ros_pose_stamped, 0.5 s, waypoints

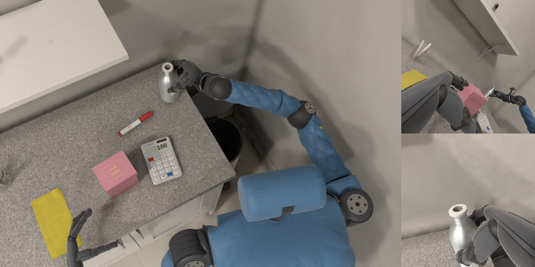R 696 173 967, 15 68 -72, 98 -22 0, 59, tips 17 10 124, 27 86 125, 6 85 125, -16 80 121. L 269 482 976, 45 -89 -11, -89 -44 -12, 96, tips 17 13 122, 29 -106 123, 6 -107 125, -18 -107 121. Camera 26 297 2154, 36 -13 -92, -26 -96 4
right_pose: {position: {x: 0.6965, y: 0.1725, z: 0.9673}, orientation: {x: -0.724, y: -0.579, z: -0.293, w: 0.235}}
right_gripper: {position: 0.0589}
right_thumb: {thumb_x: 0.0168, thumb_y: 0.0102, thumb_z: 0.1236}
right_index: {index_x: 0.0271, index_y: 0.0862, index_z: 0.1248}
right_middle: {middle_x: 0.0056, middle_y: 0.0850, middle_z: 0.1245}
right_ring: {ring_x: -0.0155, ring_y: 0.0801, ring_z: 0.1214}
left_pose: {position: {x: 0.2686, y: 0.4817, z: 0.9760}, orientation: {x: 0.610, y: -0.427, z: 0.589, w: 0.313}}
left_gripper: {position: 0.0960}
left_thumb: {thumb_x: 0.0169, thumb_y: 0.0126, thumb_z: 0.1220}
left_index: {index_x: 0.0291, index_y: -0.1060, index_z: 0.1235}
left_middle: {middle_x: 0.0056, middle_y: -0.1069, middle_z: 0.1246}
left_ring: {ring_x: -0.0180, ring_y: -0.1070, ring_z: 0.1210}

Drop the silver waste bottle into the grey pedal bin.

right_pose: {position: {x: 0.7034, y: 0.1572, z: 0.9950}, orientation: {x: -0.734, y: -0.568, z: -0.294, w: 0.230}}
right_gripper: {position: 0.0439}
right_thumb: {thumb_x: 0.0177, thumb_y: 0.0269, thumb_z: 0.1215}
right_index: {index_x: 0.0261, index_y: 0.0751, index_z: 0.1238}
right_middle: {middle_x: 0.0056, middle_y: 0.0770, middle_z: 0.1235}
right_ring: {ring_x: -0.0155, ring_y: 0.0781, ring_z: 0.1214}
left_pose: {position: {x: 0.2687, y: 0.4818, z: 0.9759}, orientation: {x: 0.610, y: -0.427, z: 0.589, w: 0.313}}
